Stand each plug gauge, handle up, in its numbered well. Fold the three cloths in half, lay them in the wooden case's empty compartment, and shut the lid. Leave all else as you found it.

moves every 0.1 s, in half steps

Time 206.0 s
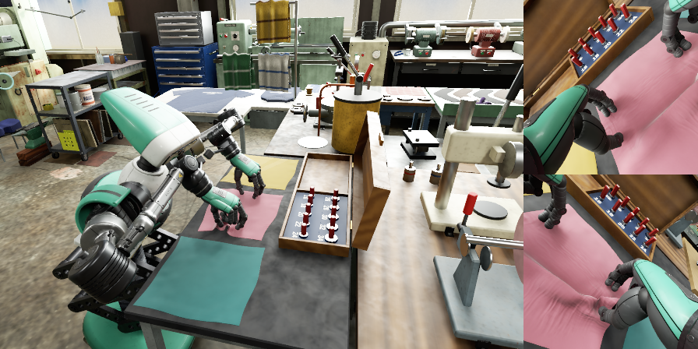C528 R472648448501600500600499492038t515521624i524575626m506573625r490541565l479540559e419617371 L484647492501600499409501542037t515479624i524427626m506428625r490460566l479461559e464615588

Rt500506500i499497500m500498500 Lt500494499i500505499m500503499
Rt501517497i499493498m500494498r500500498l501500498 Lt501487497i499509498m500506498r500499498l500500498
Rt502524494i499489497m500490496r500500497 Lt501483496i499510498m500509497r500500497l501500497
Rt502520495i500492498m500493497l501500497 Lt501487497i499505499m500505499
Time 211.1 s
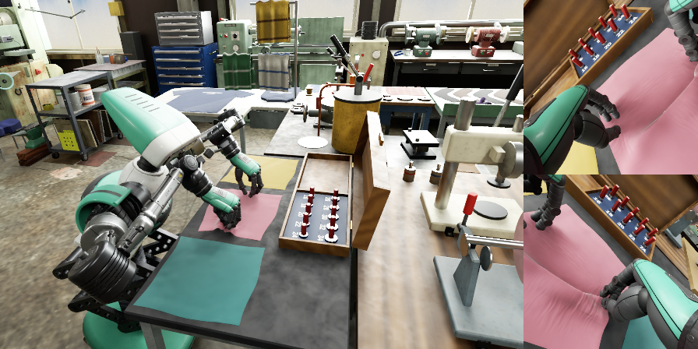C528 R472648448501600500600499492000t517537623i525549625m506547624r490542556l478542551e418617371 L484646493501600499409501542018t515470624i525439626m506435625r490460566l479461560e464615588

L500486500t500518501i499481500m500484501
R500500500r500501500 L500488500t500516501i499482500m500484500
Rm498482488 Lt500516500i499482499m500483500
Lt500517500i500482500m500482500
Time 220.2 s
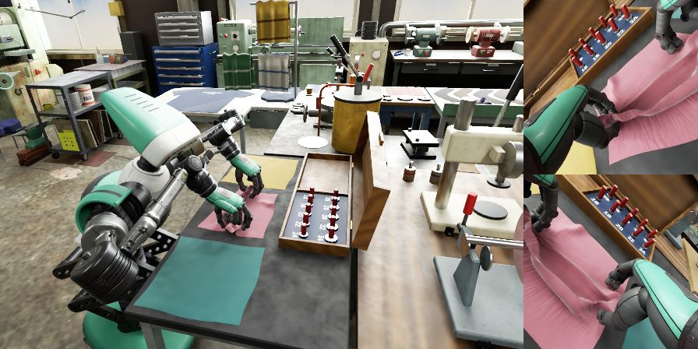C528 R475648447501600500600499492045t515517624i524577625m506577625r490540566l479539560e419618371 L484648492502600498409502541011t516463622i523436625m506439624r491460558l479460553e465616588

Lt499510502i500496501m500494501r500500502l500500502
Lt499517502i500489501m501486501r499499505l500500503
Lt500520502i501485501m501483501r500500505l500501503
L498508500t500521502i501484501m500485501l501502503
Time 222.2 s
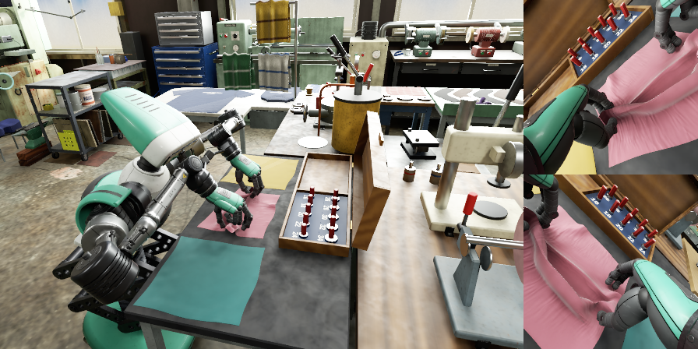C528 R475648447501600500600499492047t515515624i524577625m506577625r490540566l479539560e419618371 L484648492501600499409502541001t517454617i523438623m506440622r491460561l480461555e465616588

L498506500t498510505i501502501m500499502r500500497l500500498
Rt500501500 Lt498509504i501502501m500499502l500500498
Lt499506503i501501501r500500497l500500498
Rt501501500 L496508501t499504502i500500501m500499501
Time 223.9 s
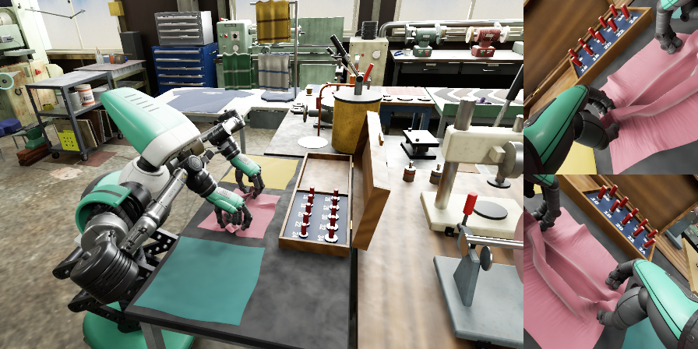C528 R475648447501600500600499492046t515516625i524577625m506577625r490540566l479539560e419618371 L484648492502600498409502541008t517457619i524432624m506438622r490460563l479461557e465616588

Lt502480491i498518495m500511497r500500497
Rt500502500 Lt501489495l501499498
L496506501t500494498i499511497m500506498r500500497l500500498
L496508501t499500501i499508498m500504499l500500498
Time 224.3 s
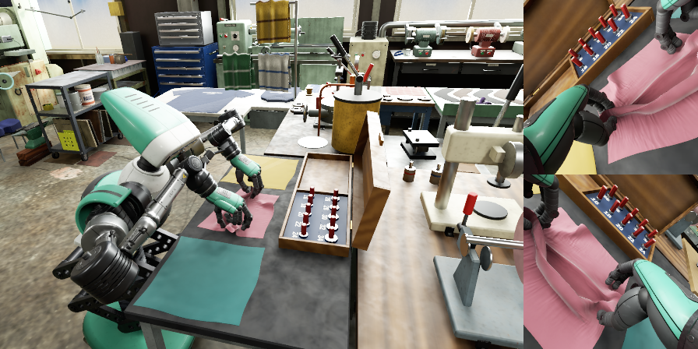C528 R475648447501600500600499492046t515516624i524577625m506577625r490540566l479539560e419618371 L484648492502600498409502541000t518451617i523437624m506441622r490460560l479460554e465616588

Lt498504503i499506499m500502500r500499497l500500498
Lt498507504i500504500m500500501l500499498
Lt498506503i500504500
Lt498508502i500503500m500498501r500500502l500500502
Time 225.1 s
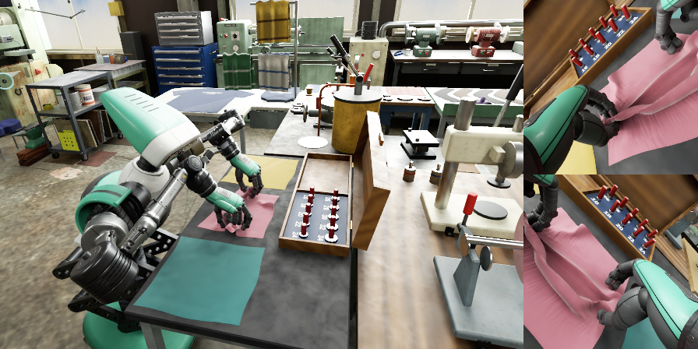C528 R475648447501600500600499492045t515517624i524577625m506577625r490540566l479539560e419618371 L484648492502600498409503541008t515461623i523436625m506440624r490460564l478461558e465616588

Lt502485494i499509497m500507497
Lt502479490i498514496m499510496r499500497l501499498
Lt503474485i498517494m499514493r499500497l500500498
Lt503474485i498517494l500500498
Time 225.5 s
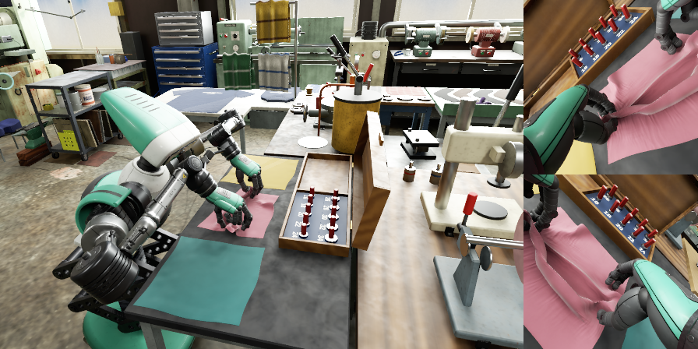C528 R475648447501600500600499492046t515517624i524577625m506577625r490540566l479539560e419618371 L484648492502600498409502541000t517453620i523439624m506443623r490459560l479460555e465616588

Lt503474484i498517493m499515493r500499497l500500498
L496508501i497518493l500499498
L496508501t502474484i497519493m500513493r500499498l500499498
Lm502511494r500499498
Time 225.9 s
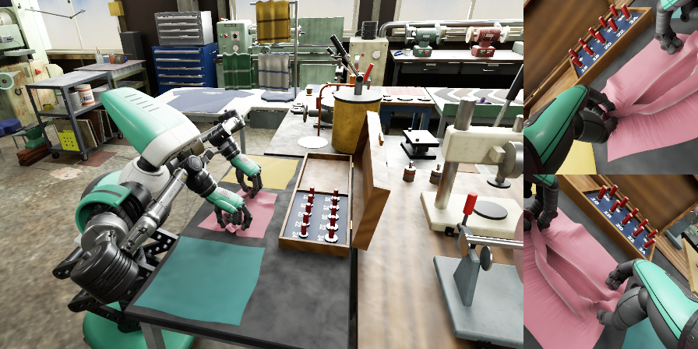C528 R475648447501600500600499492046t515517624i524577625m506577625r490540566l479539560e419618371 L484648492502600498409503541000t518451620i523438624m504448621r490459557l478459552e465616588

Ll500499499
Lt501474484m499511495r500499499
Li496520492
Lt500473483r500499500
hold
Li495520492
Rt501500500
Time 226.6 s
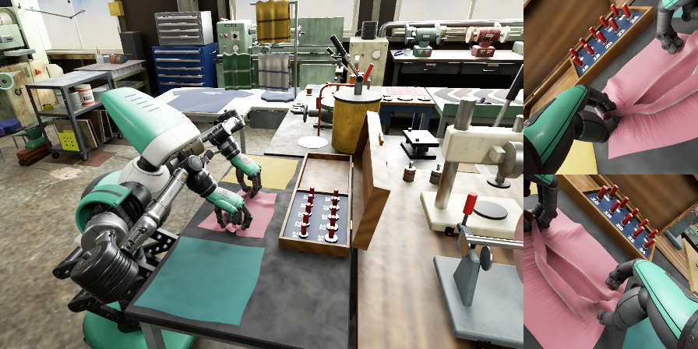C528 R475648448501600500600499492045t515517624i524577625m506577625r490540566l479539560e419618371 L484648493502600498409503541000t521451620i525438625m508448622r490457556l478458551e465616588

Rt500505500i500496500m500495500
Lm497511494
Ri500495500m500495500
Rt500505500i500496500m500495500 Lm498511494
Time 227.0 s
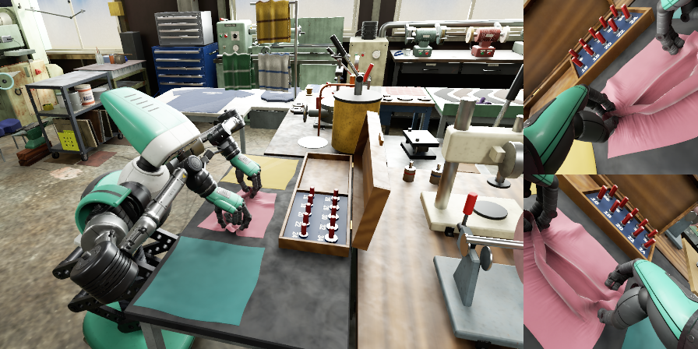C528 R475648447501600500600499492038t515519625i524573625m506573625r490540566l479539560e419618371 L484648492502600498409503541000t520451620i524438625m505452621r490457556l478458551e465616588

Rt500505500i500496500m500495500 L498508500i497521492
Rt500505500i500496500m500495500
Rt500506500i500496500m500495500 Lm502504498
Rt500506500i500496500m500495500
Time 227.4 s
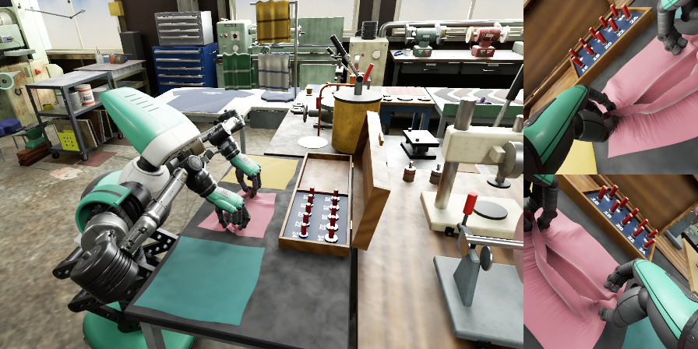C528 R475648448501600500600499492030t515522625i524568625m506567625r490540566l479539560e419618371 L484648493502600498409502541000t520450620i525438625m504455619r490457556l478458551e465616588

Rt500507500i500496501m500495500 Lt500473484
Rt500508499i500496500m500495500 Lt499472483i495522491m498506496
Rt500508499i500495500m500494500 Lt499472483
Rt500508499i500494499m500494499 Lm498507496
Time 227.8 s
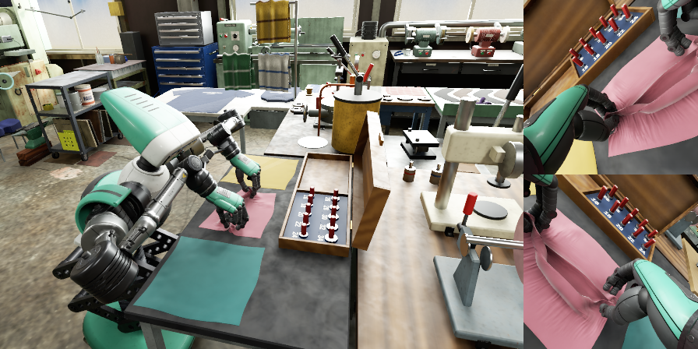C528 R475648448501600500600499492018t515528625i524563625m506561626r490540566l479539560e419618371 L484648493502600498409502541000t522450620i525438625m507453620r490457556l478458551e465616588

Ri500495500m500494500
Rt500506500i500495500m500494500 Li496523491
Rt500506500i500496500m500495500
Rt500506500i499495500m500493499 Lm500506496
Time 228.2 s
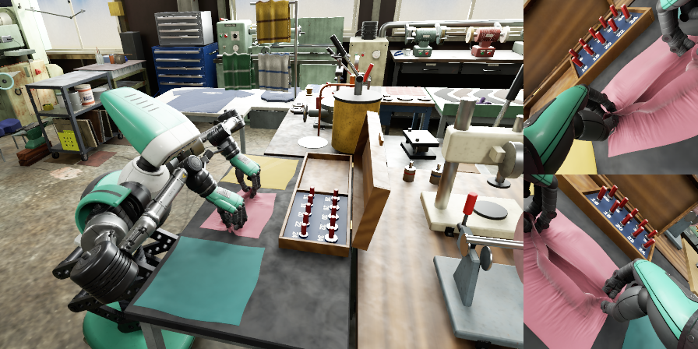C528 R475648448501600500600499492007t515534625i524557625m506555626r490540566l479539560e419618371 L484648493502600498409502541000t521449620i524437625m505455619r490457556l478458551e465616588

Rt500506500i499495500m500493499
Rt500508499i500494500m500493499
Rt500506499i500493499m500498498
Rt500504498i500492498 Lm500502499
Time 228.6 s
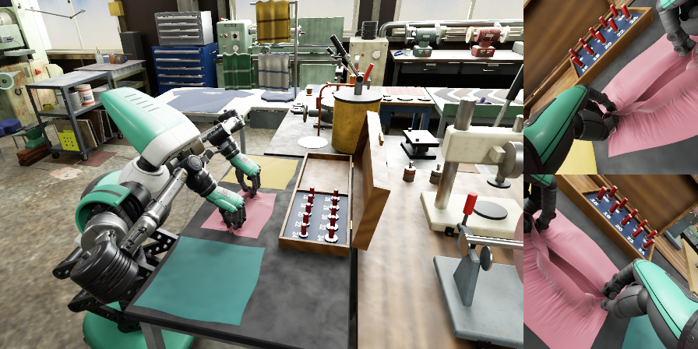C528 R475647447501600500600499492003t515535626i525553626m507553627r490540566l479539560e419617371 L484648493502600498409502541000t521449620i524437625m505458618r490457556l478458551e465616588

Rt501519494i497492497m499490495r500500499l500500499
Rt504534485i495486493m498482491r500500497l501500497
Rt506546475i493481490m497476487
Rm497477486r500500497
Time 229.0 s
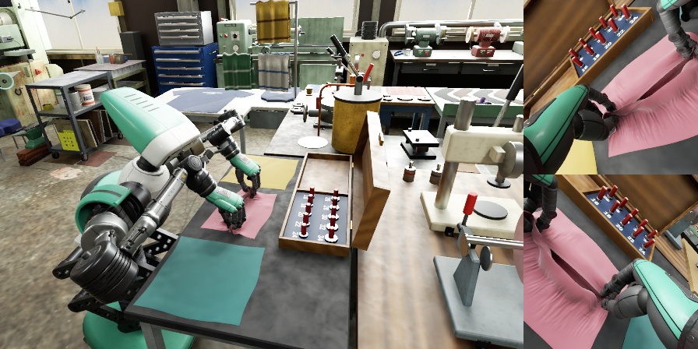C528 R475648448501600500600499492000t515536625i525549625m507552626r490540564l479539558e419618371 L484648493502600498409502541000t521449620i524437625m504458617r490457556l478458551e465616588

Rt506545475r500500497l501500497
hold
Rt507545475i494481490r500500497
Rr500500497l500500498
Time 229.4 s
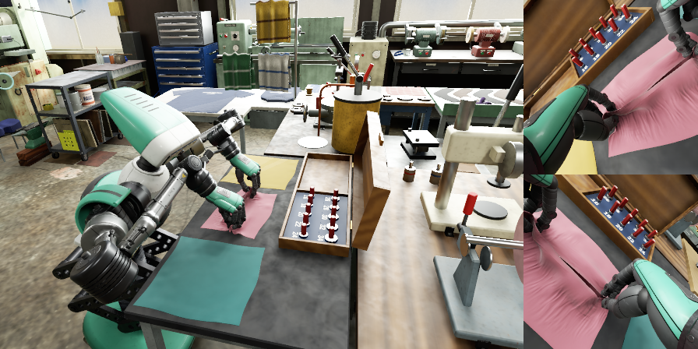C528 R475647448501600500600499492000t514537625i524549625m507552626r490540561l479539555e419617371 L484648493502600498409502541000t521449620i524437625m504458617r490457556l478458551e465616588

Rl500500498
Rr500501497l500501498 Lt499475484i496522491
Lt497489493i497515495m501495502r500502502l501502502
Rl500501499 Lt495510502i499504499m501484506r500501504l501503504
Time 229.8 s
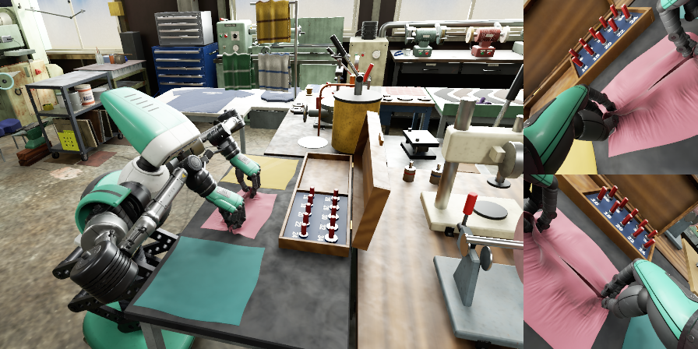C528 R475647448501600500600499492000t514537625i523550625m507552626r491541557l479540552e419617371 L484648493502600498409502541000t521450620i524437625m505456618r490458557l478459552e465616588

Rr499501499l500501499 Lt494521504i499499500m501478507r500502508l501502507
Lt494523504i500498500m502479506r500501505l500501506
Rr499502499l500501499 Lt494520503m502484504
Lt497511502i500497501m501495502r500500502l500500502
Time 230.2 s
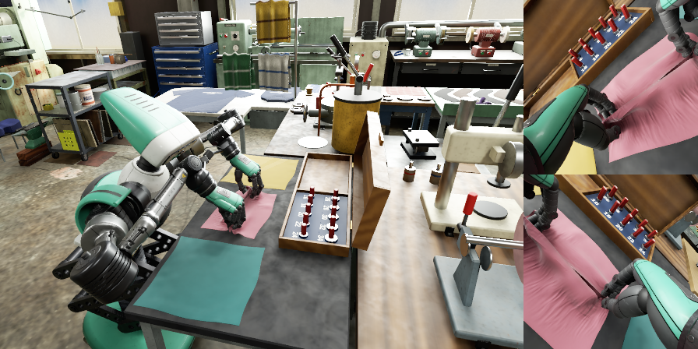C528 R475647448501600500600499492000t514537625i523550625m507552626r490542556l478541551e419617371 L484648492502600498409502542017t515468623i524437625m507435624r490460563l478461559e465616588

Lt498510502i500497501
Lt499514502i500492501m500493502r500500502
Lt499519501i500487500m500488501r500500502
Lt499520500i500487500m500486501
L500508500t499519500i500490500m500488501
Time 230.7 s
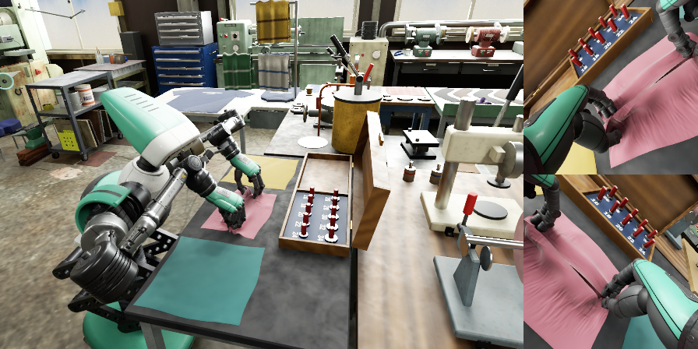C528 R475647448501600500600499492000t514537625i523550625m507552626r490542556l478542551e419617371 L484648492501600498409502542033t514476624i523427625m506429625r490460566l478461559e465616588

Lt500516500m500491501
Lt501500501i500498500m500498501
L500506500t502483498i500506499m500506499r500500498l500500499
Lt504468493i499513498m500513497r500500497l501500497
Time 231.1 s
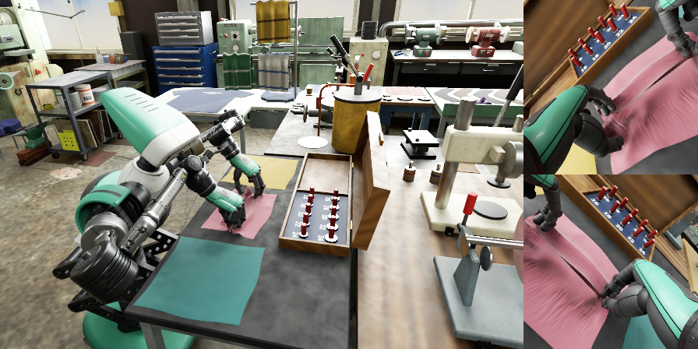C528 R475647448501600500600499492000t514537625i523550625m507552626r490542556l478542551e419617371 L484648492501600499409502542042t514483624i523425625m506426625r490460566l478461559e465616588

Lt505456485i498520496m499520494
L502506500t504468488r500500497l501499497
Lt501490497i499510498m500507499r500500497l501500498
L498506502t500502502i500506499m500503500l500500498
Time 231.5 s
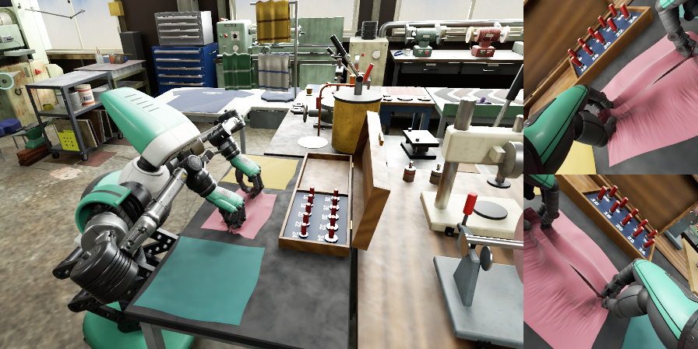C528 R475647448501600500600499492000t514537625i523550625m507552626r490542556l478542551e419617371 L484648492501600498409502542000t517451617i522436624m506440622r490460562l479460556e465616588

Lt499507504i501503500m500501501r500500497l500500498
L498508500t499509505m500500501l500500498
L498508500t499508504i500502501m500498502
Lt499512503i500496501m500492502r500500501l500500501
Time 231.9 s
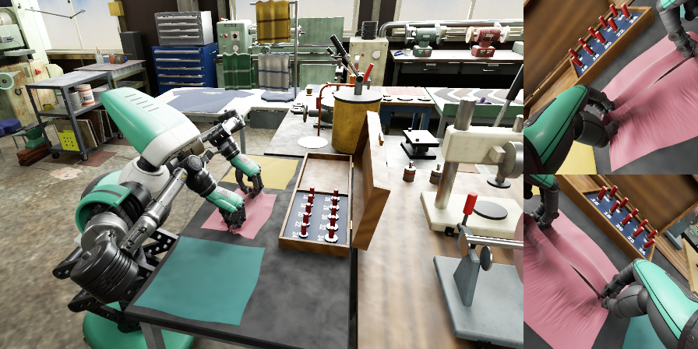C528 R475647448501600500600499492000t514537625i523550625m507552626r490542556l478542551e419617371 L484648492502600498409502541007t516460622i523436624m506440623r491460559l479460553e465616588

Lt499521503i501489501m500485502r500500502
Lt499523502i501485501m501482501r499499505l500501505
L500508500t499523502i501484501m501484501
L500508500t500523501i500487501m501487501r500500504
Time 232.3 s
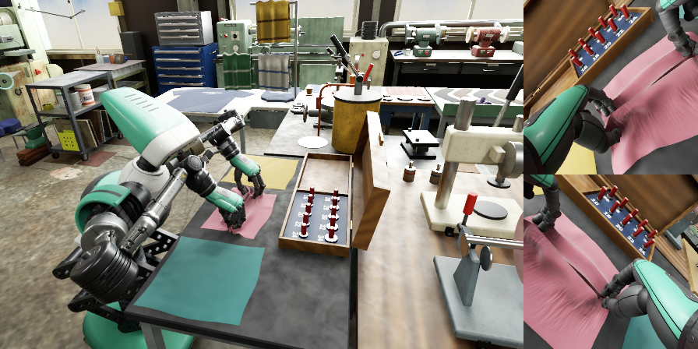C528 R475647448501600500600499492000t514537625i523550625m507552626r490542556l478542551e419617371 L484648492502600498409502542034t515474623i524426625m506425624r490459564l479461558e465616588

Lt500521501i500489500m500490501r500500502l500500502
Lt500520500
Lt500518500r500500501
Lt500512501m500495501
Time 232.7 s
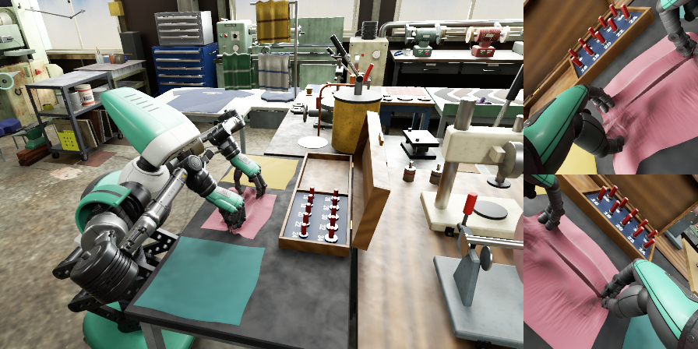C528 R475647448501600500600499492000t514537625i523550625m507552626r490542556l478542551e419617371 L484648492501600498409502542054t515486623i524415625m506418625r490459566l478461559e465616588

Lt501494500i500504500m500501500
L498508500t502478498i499512500m500509499r500500497l501499498
Lt503464491i499519498m499517496
L500506500t503462489i499516498m499518496r500500497l501499497
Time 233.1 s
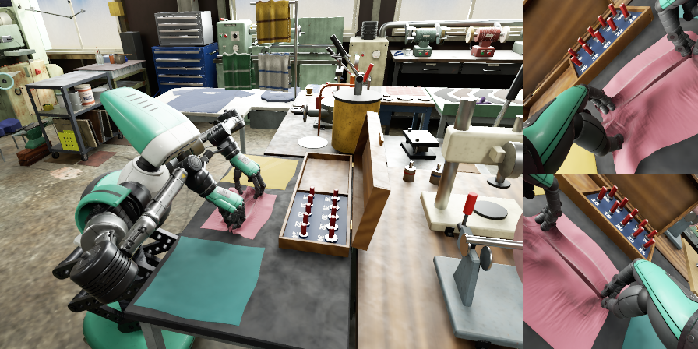C528 R475647448501600500600499492000t514537625i523550625m507552626r490542556l478542551e419618371 L484648492501600499409501542032t516472623i523424625m506426623r490459564l479461558e465616588

L502506500t502477492i499511498m500509498
L498506500t500506503i500501500m500496502r500500501l501500500
L498506500t498532510i501489502m501484504r500500502l500500502
Lt498540508i501484501m500481503
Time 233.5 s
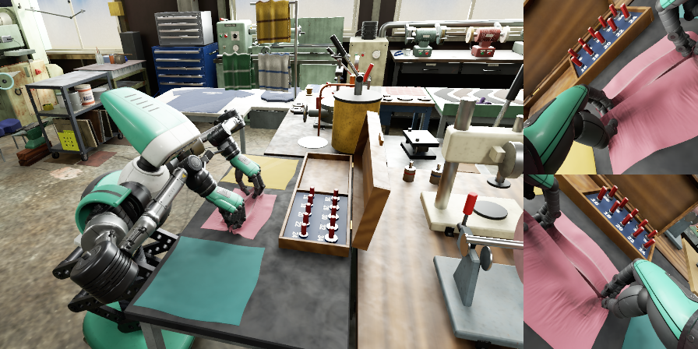C528 R475647448501600500600499492000t514537625i523550625m507552626r490542556l478542551e419617371 L484648492502600498409502542010t517456618i523430624m506431623r490460563l479460557e465616588

Lt498530504i501483501m500485502r500500502l500500502
Lt499523501i501485500m500489501
Lt499521501i500495500m500492501l500501501
Lt499521500i500501500
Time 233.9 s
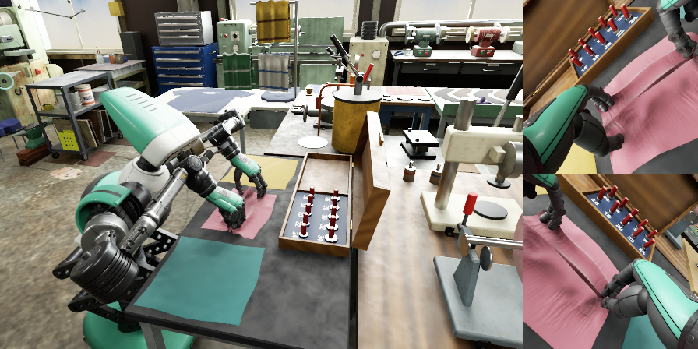C528 R475647448501600500600499492000t514537625i523550625m507552626r490542556l478542551e419617371 L484648492501600498409502541053t516481624i524412625m506416625r490460566l479460559e465616588

Lt499520499
Lt499519498
Lt499519498i500498500m501493500
Lt500515498i500495500m501490500
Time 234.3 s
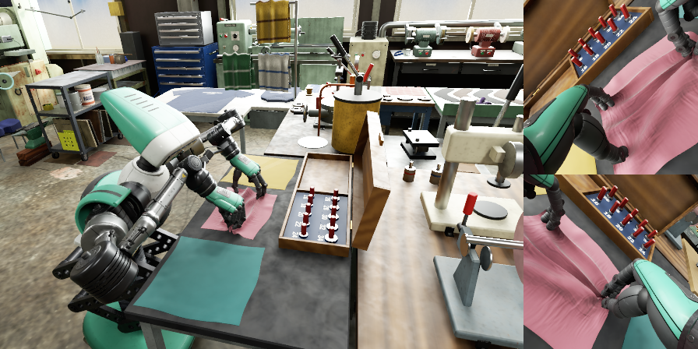C528 R475647448501600500600499492000t514537625i523550625m507552626r490542556l478542551e419617371 L484648492502600499409502542075t515503623i524414625m506412625r490460566l479461560e465616588

Lt500509499m501490501
Lt500495501i500496500m501490501
Lt500493502i500501500m501495501
Lt501487503i500505500m500502501l500500499
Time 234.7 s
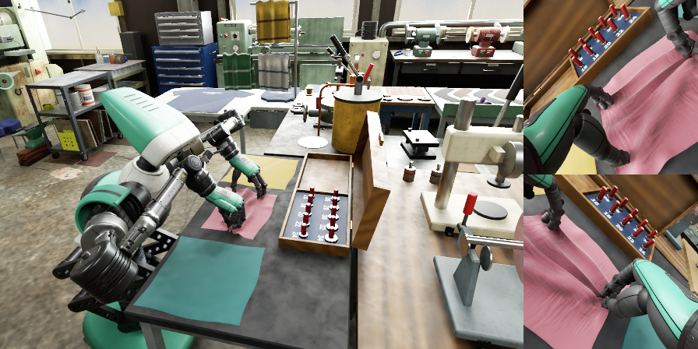C528 R475647448501600500600499492000t514537625i523550625m507552626r490542556l478542551e419618371 L483648493502600499409503541082t514506623i524409625m506410624r490460566l479461560e465616588

Lt501483502i499508500m500506500r500500497l501500498
Lt501481502i499508500m500508500l501500497
Lt501486501i500504500m500506500r500500497
Lt501490501r500500497l501500497
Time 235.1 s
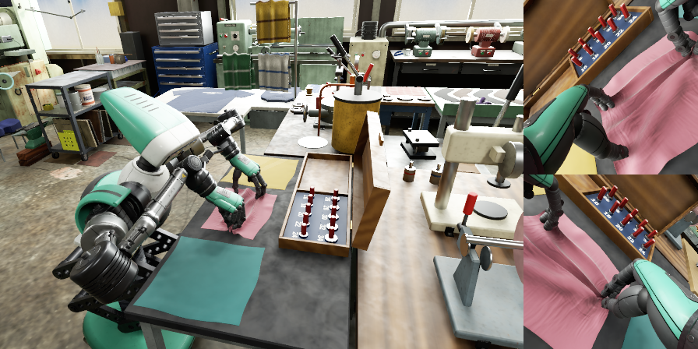C528 R475647448501600500600499492000t514537625i523550625m507552626r490542556l478542551e419617371 L484648492501600499409502542069t515499625i523417625m506414625r490460563l479461557e465616588

L502508500t501493500r500500497
Lt501495500r500500497l500499498
L502500500i500499500m500502500
Lt500496500i500497500m500500501r500500501l500500501
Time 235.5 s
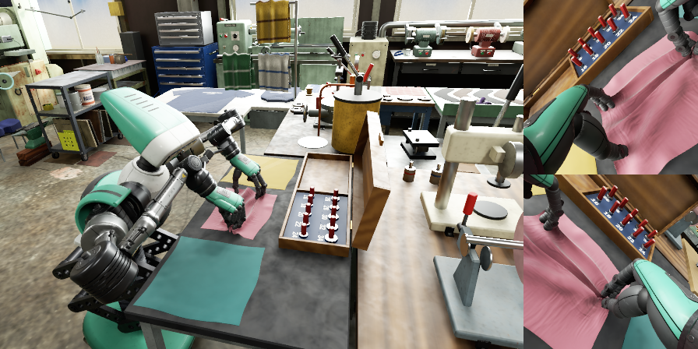C528 R475647448501600500600499492000t514537625i523550625m507552626r490542556l478542551e419618371 L484648492501600499409501542066t515497624i523418625m506415625r491460560l479460554e465616588

Lt500497500i500495500m500498501r500500504l500500504
L502500500i500495500m500496501r500501504l500501503
L504500499i500501500m500500501r499500505l500500504
L506502497t500495500i500505500m500503500r499500502l500500502
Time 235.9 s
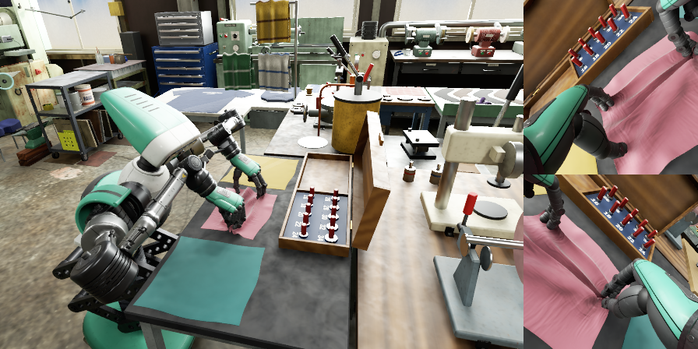C528 R475647448501600500600499492000t514537625i523550625m507552626r490542556l478542551e419617371 L484647492501600499409501542066t515495624i523413625m506414625r490460564l479461558e465616588

L506502497t501485500i500510500m500508499r500499499l500499500
Lt502471497i499515499m499514497r500500497l501500497
L504502499t503460491i499521497m499520495r500500497l501500497
L506502499t502467491i499518497m500517496r500500497l501500498
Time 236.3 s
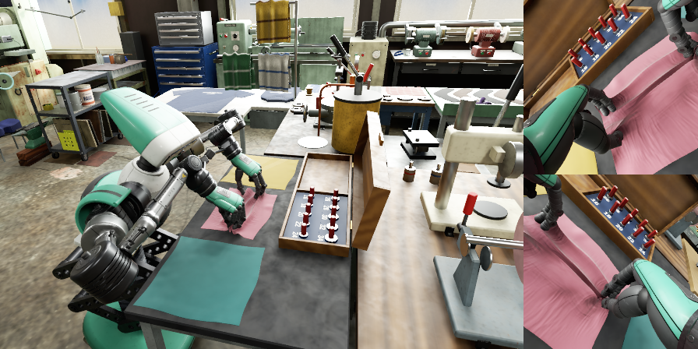C528 R475647448501600500600499492000t514537625i523550625m507552626r490542556l478542551e419617371 L485648492501600499409501542024t517469622i523430624m506429623r490460563l479461557e465616588

L506500499t501485494i499510497m500510498
L504500499t499507503i500498501m500498502r500500501l500500501
L504500497t498520507i501490503m500491504r500500503
L504500497t498526507i502486503m500487504r500500504l500500504
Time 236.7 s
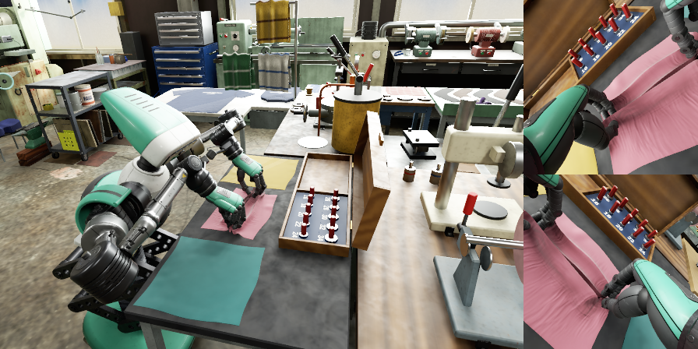C528 R475647448501600500600499492000t514537625i523550625m507552626r490542556l478542551e419617371 L486648492501600499409501542013t517462621i522435624m506434623r490460563l479461557e465617587

L504500499t498517504i501493502m500493503r500500502l500500502
L504500499t499508501m500498501r500500502l500500502
L504500499t500499500i500503500m500503500
L504502499t500498500m501503500
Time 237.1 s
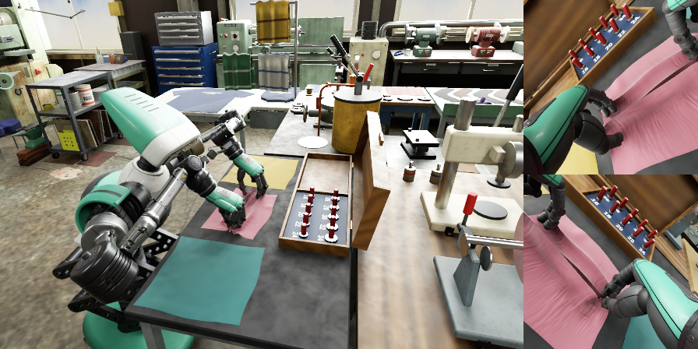C528 R475647448501600500600499492000t514537625i523550625m507552626r490542556l478542551e419617371 L487647492501600499409501542035t515478624i524428626m506429625r490460566l479461559e466617587

L506502499t500495500i500504499m500504500
Lt501489498i500506499m500504499r500500499l500500499
L504502497t502474492i499513497m499510496r500500497l500500497
L506502497t504462484i498519494m499517493l501500497
